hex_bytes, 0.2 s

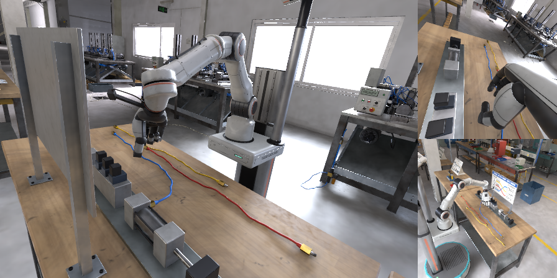R -213 343 710, -15 99 -8, -24 4 97, 19, tips 24 38 154, 24 95 157, 9 62 105, -14 57 94, -31 55 85. Base. Camera 445, 4 35 94, 99 -11 0

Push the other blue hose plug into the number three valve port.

8D0A8181B7D37FE98DDB0800800800800800800800800800800800800800800800800800800
